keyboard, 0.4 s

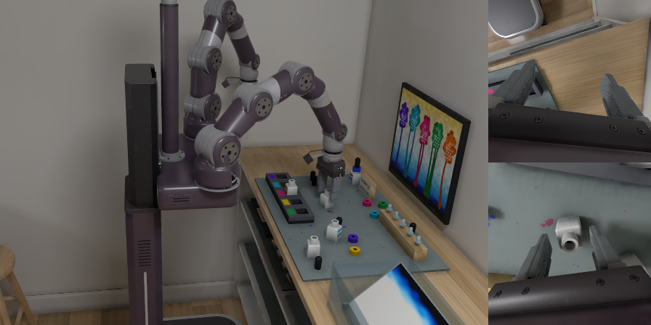R 321 833 1706, 0 100 0, -49 0 87, 56. L 39 694 2037, 0 100 -1, 29 1 96, 94. Base. Camera 898, 2 40 92, 100 -4 0

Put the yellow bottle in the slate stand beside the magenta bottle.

R> f18
